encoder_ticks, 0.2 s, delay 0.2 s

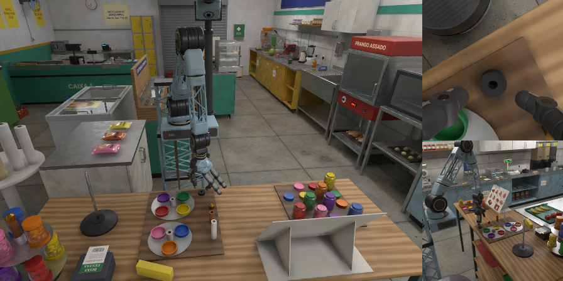R joints -12 32 1 141 -3 8 -39, 448 90 71, -1 0 -100, 57 82 -1, 53, tips 0 -40 176, 30 124 157, 0 37 178, -30 124 157. Torso joints 649. Base. Camera 1556 -8 899, -89 12 -45, 14 99 0
1909,2413,2058,3651,2014,2136,1600,53,0,-40,176,30,124,157,0,37,178,-30,124,157,649,0,0,2048

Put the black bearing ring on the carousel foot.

1903,2462,2054,3646,2011,2088,1604,53,0,-40,176,30,124,157,0,36,178,-30,124,157,649,0,0,2048
